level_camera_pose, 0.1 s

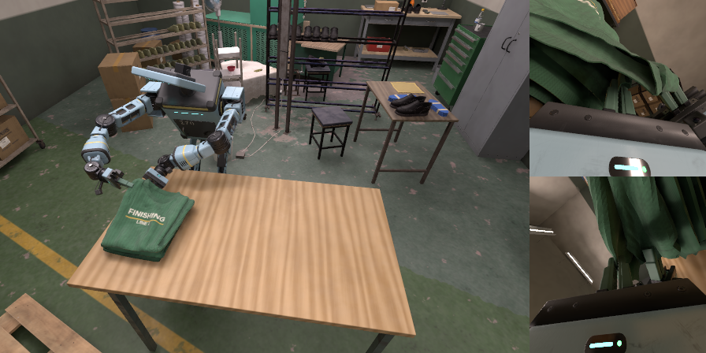R -613 891 967, 93 16 -34, -3 93 36, 5. L -572 955 985, -27 15 -95, -71 -70 9, 3. Base. Camera 1045, 1 65 76, 100 -1 0
R347723492593516466497593536005 L357739496473515405429430509003 B500500500

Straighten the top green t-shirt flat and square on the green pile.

R347722492593516466497593536007 L357739496473515405430429509003
